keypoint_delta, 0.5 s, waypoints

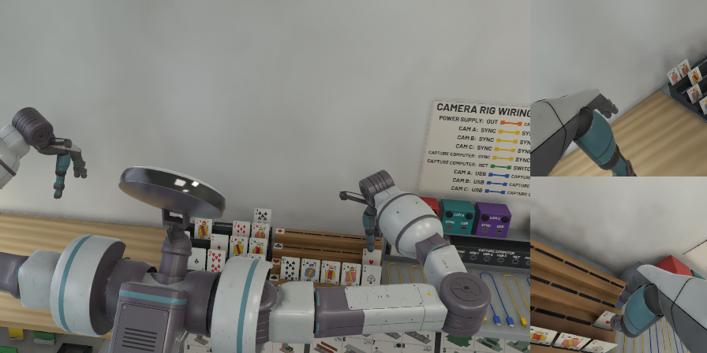R 377 989 1576, 2 98 -18, 35 16 92, 4, tips 22 40 153, 24 76 155, 9 54 91. L -562 812 1586, 0 100 0, -20 0 -98, 119, tips 21 14 152, 30 -130 154, 6 -130 154. Camera 1117, 2 44 90, 100 -4 0

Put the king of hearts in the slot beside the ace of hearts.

R354450531503502508500500500t500501500i500499500m500500501 L500500500
